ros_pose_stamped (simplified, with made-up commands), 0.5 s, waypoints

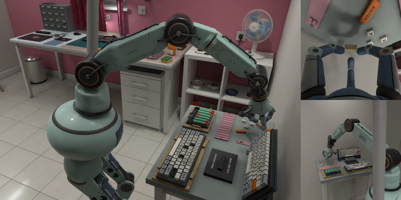R 695 -34 51, 32 12 -94, 13 98 16, 28, tips 0 -25 133, 19 13 132, -15 9 130. Base. Camera 224 -928 675, -1 87 -50, 100 2 0
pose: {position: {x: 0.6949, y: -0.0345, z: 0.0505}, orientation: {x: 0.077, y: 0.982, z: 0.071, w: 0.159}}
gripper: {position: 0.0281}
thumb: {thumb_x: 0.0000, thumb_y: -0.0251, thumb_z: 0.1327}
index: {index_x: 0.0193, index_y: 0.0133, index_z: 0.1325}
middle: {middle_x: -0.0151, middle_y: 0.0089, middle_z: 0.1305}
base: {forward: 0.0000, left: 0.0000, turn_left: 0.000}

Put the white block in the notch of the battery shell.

pose: {position: {x: 0.5526, y: 0.0241, z: 0.0894}, orientation: {x: 0.273, y: 0.946, z: -0.002, w: 0.176}}
gripper: {position: 0.0132}
thumb: {thumb_x: 0.0000, thumb_y: -0.0212, thumb_z: 0.1309}
index: {index_x: 0.0164, index_y: 0.0073, index_z: 0.1306}
middle: {middle_x: -0.0146, middle_y: 0.0088, middle_z: 0.1307}
